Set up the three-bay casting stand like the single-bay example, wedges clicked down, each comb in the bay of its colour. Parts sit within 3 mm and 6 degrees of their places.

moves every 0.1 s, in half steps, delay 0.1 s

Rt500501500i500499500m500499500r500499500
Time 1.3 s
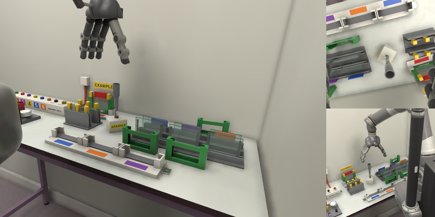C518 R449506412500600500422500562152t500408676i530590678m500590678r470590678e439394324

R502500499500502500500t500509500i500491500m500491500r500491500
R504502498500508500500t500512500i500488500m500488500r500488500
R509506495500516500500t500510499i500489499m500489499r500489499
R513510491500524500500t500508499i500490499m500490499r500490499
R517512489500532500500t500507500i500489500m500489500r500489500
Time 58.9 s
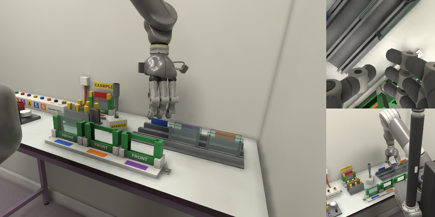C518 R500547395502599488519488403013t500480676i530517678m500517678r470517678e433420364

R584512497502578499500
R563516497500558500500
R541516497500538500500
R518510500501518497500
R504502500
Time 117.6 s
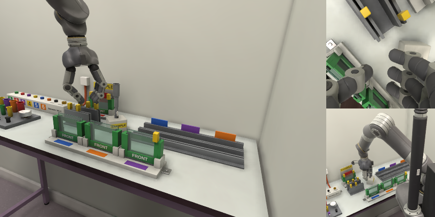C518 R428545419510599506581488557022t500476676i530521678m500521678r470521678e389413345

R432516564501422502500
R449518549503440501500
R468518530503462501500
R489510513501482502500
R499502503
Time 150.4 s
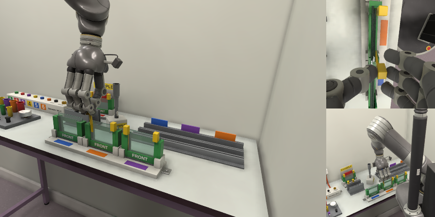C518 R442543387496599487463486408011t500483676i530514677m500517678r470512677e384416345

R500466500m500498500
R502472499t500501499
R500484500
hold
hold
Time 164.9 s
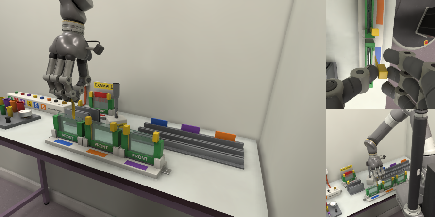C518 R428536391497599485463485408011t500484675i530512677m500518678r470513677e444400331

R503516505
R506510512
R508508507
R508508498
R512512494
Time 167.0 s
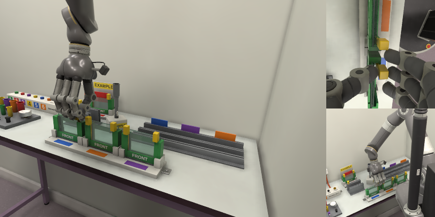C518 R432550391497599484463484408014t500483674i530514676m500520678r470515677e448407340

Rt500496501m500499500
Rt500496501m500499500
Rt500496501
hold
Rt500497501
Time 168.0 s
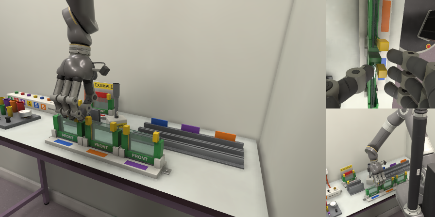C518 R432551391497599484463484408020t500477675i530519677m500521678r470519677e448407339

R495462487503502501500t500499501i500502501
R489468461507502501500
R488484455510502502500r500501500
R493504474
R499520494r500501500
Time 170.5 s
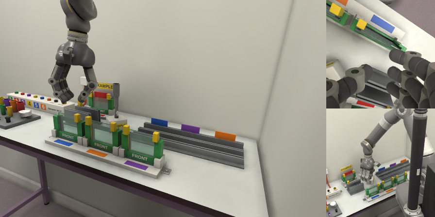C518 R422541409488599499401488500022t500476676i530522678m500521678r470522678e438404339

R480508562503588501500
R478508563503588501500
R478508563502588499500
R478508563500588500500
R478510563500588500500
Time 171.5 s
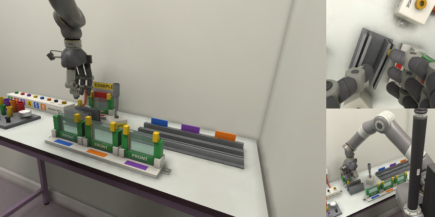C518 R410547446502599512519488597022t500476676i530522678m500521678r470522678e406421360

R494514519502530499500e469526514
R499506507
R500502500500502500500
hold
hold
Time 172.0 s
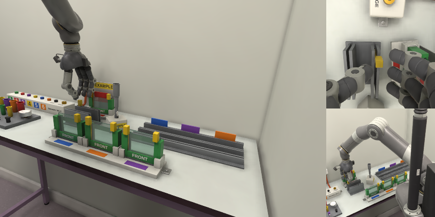C518 R409550450505599511538488592022t500476676i530522678m500521678r470522678e402425361

R498510501
R498522501
R498528501500498500500
R500528500
R499526498
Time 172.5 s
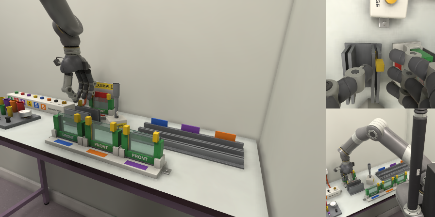C518 R409554450505599511537488592022t500476676i530522678m500521678r470522678e402428364

R499522498
R500512500
hold
hold
Rt500505500i500495500m500494500r500495500
hold
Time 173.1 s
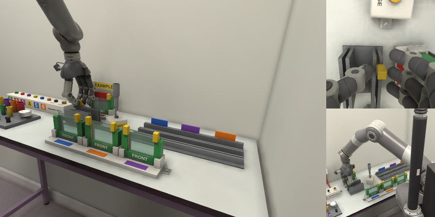C518 R409558450505599511537488592022t500476676i530522678m500521678r470522678e402429365

Rt500505500i500495500r500495500
Rt500502499i500499499m500499499r500499499
Rt500504498i500499499m500497498r500499499
Rt500504498i500499499r500499499
Rt500504499i500498500m500496499r500498500
hold
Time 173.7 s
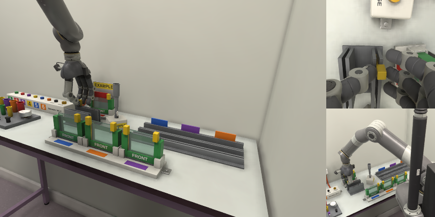C518 R409558450505599511537488592011t500483675i530516677m500517678r470516677e402429365

hold
Rt500503499i500499500m500495499r500499500
Ri500499500
R502490499r500499500
R502474499t500504499i500499500
R500456500
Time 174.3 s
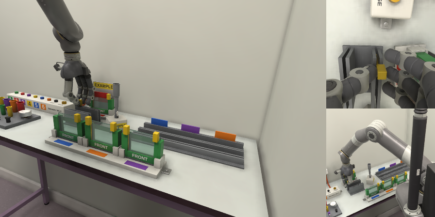C518 R409557450505599511537488592010t500483675i530514677m500517678r470514677e402428364

R500446500
R500442500500500500500i500499500m500494498r500499500
R500440500t500503499
R486442489500486500500m500495498
R463448472500460500500t500502500m500495499r500501500
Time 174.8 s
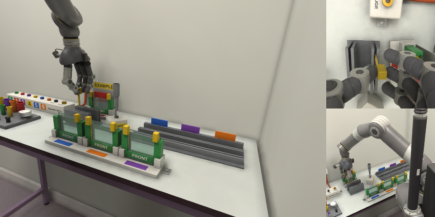C518 R409541450505599512536487592010t500483675i530513677m500517679r470513677e403419357

R443462455500436500500t500501500i500501500
R431480445500418500500t500501500m500496499
R424492440499412498500
R421496439497410499500t500501500
R421496439498410501500i500501501m500497499r500501501
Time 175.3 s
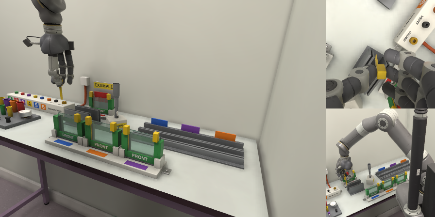C518 R393535438498599513476487596011t500482676i530514677m500516679r470514677e407410348

R425494442498410501500t500501500
R438494442498410501500i500501500e511486486
R464496444498410501500t500501499
R497496445498410501500
R534494453498414501500
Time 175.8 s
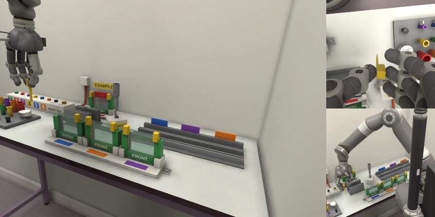C518 R374533420489599505407488535011t500482676i530515678m500516679r470515678e413405343

R558496456498416501500
R573496458498416501500
R582496458498416501500t500502499r500499499
R586496458500416500500t500503499i500499500
R586496458500416500500m500496499
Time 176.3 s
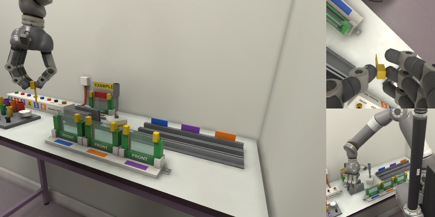C518 R390532409489599496408488463011t500482676i530515678m500516679r470515678e425402339

R584500457497414499500t500504499
R578504460497420499500e527492479
R559514470499440498500m500496498
R534520483499464498500t500502499
R515514494500484500500
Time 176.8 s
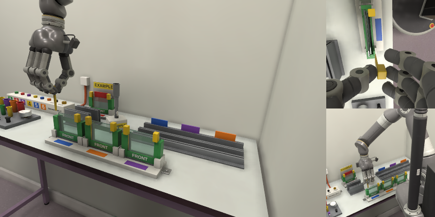C518 R411533397494599490456488411010t500483676i530514678m500516679r470514677e435399333

Rt500501500m500496499
R499498498499500498500
Rt500503499
R500500500t500503499
Rt500502499
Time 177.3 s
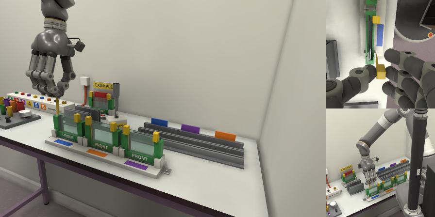C518 R413535397496599489463488408011t500482676i530514678m500516679r470514677e435400333

hold
Ri500501500m500497499
R502500499t500501500
hold
Rt500502499m500496499
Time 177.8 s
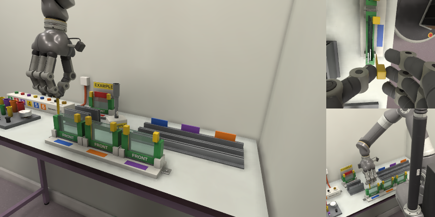C518 R413535396496599489463488408011t500482676i530515678m500516679r470514677e435400333

Rt500503499i500499500
Rm500497499
R500504500503500501500
R498510501508502498500t500502499
R497516499i500501500
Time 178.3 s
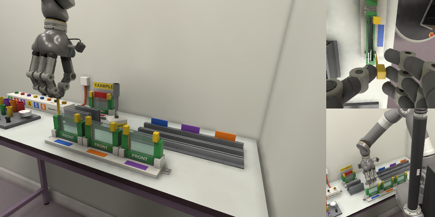C518 R413535397496599490463489408011t500482676i530514678m500516679r470514677e436400333

R497520499504500498500t500501500
R503520505r500501500
R506514512t500502499
R502508512i500499500
R495506507
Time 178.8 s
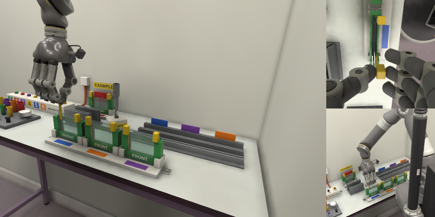C518 R414540398497600493462492408011t500482676i530515678m500516679r470515677e435401336

R488510504t500503499m500496499r500499500
R484516504t500504499i500499500
R488526504t500505499r500498500
R494538501t500504499m500495498r500499500
R498538496t500503499m500496498
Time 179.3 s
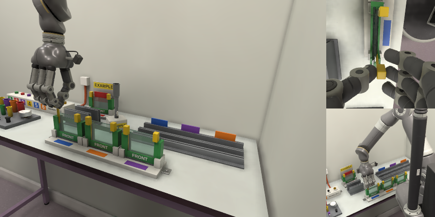C518 R411545399497600493462492408010t500483676i530514678m500516679r470514677e435404340

R501530497t500502499r500501500
R500516500t500501499i500501500
R500506500t500501500m500496499
hold
Rt500501500
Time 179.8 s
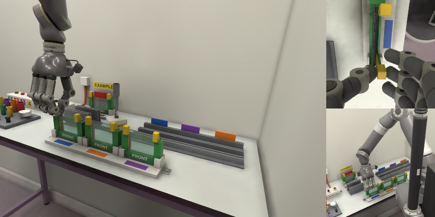C518 R411551399497600493462493408010t500483675i530514678m500517679r470514677e435406344

hold
Rm500498499
Rt500499500m500501500
Rt500498500i500502500m500502500r500502500
Rt500496500i500503500m500503500r500503500
Rt500495500i500505500m500503500r500505500
Rt500495501m500503500
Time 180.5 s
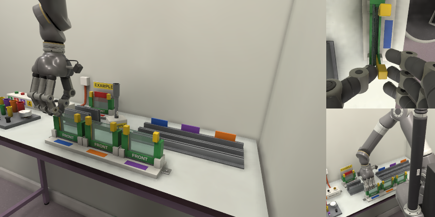C518 R411551399497600493462493408016t500481675i530517678m500520679r470517677e435407344

Rt500496501
Rt500497501
hold
Rt500498500
Rt500498500
hold
Rt500501500
Rt500501500i500501500
Rm500500499r500501500
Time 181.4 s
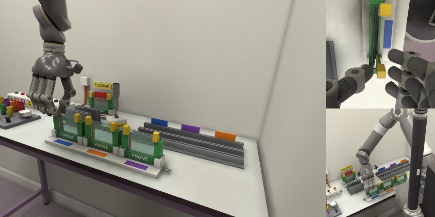C518 R411551399497600493462492408022t500476676i530520678m500522679r470520677e435407344

R498500501m500499499
hold
hold
R500496500
R500478500
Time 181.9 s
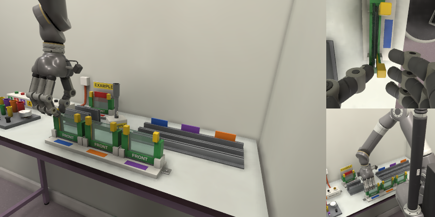C518 R410551399497600493462492408021t500477676i530520678m500521678r470521677e435407344

R498462496
R492462475495500503500
R487476457491500505500
R492498471
R497516490
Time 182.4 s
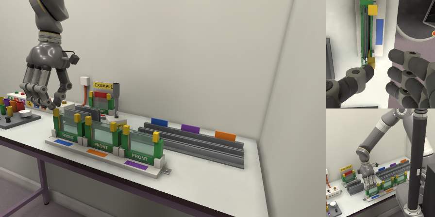C518 R408544393495599490462489408021t500477676i530520678m500521678r470521677e435402338

R499524498
R500526500t500499500
R498532496t500496502r500500501
R497538495496500500500
Rt500492505
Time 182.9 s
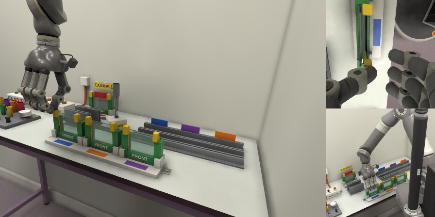C518 R409547394496600492462491408015t500483672i530520678m500521678r470521678e435404340

R496534488t500489506
Rt500487507
Rt500485508
R496528488t500484509
R496504488t500482509
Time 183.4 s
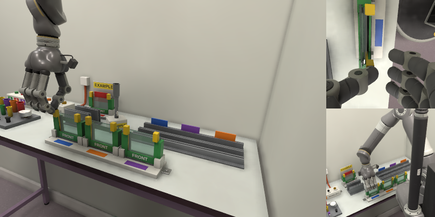C518 R409547395496600492462491408014t500484672i530520678m500521678r470521678e435404340

R502480490493506504500t500490506i500497500m500496500r500497499
R525474501495538503500t500500501i500498500m500497500r500496499
R548476509498572501500t500515494i500493498m500493498r500492498e503484476
R560484512498588501500t500524490i500490497m500490497r500489497e502486479
R563494513500592500500t500501500i500500501m500500501r500501501e505490484
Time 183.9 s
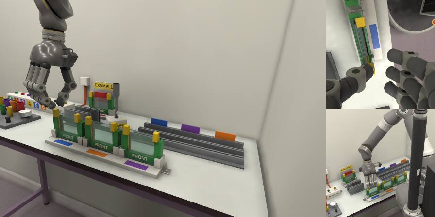C518 R415541394492599492431489428010t500483675i530516677m500516677r470515677e436400334

R563500513500594500500m500503502e505492488
R562500511500594500500
R563500513500592500500m500502500
R563502513499592498500r500501500
R563504513499594498500
